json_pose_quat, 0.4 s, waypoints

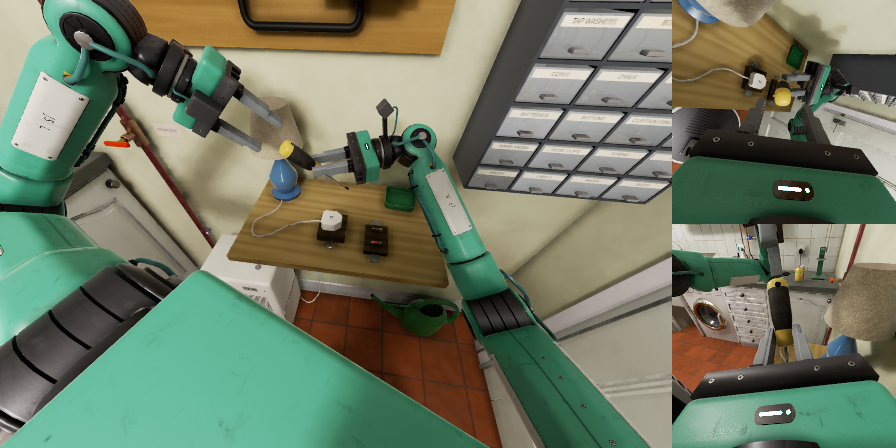R 464 276 1060, -59 80 -13, 78 60 17, 25. L 397 339 1143, 52 -47 -71, 36 -63 69, 54. Camera 123 42 1332, 58 32 -75, 49 -87 0
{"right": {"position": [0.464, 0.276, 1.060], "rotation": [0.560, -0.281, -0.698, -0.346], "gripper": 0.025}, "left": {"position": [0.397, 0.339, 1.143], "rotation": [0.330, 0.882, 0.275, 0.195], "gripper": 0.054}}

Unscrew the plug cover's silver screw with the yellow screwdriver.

{"right": {"gripper": 0.000}, "left": {"position": [0.434, 0.303, 1.089]}}
